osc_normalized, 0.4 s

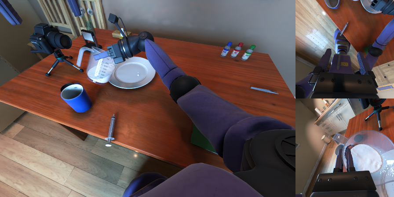R 548 -41 932, 32 92 -24, 78 -40 -48, 7. L 379 8 1115, 0 0 -100, 0 -100 0, 68. Camera 135 -35 1163, 55 -28 -79, -45 -89 0

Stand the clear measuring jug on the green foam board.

[-0.005, 0.021, -0.005, -0.082, -0.037, -0.003, 1.00, 0.000, 0.000, 0.000, 0.000, 0.000, 0.000, -1.00]
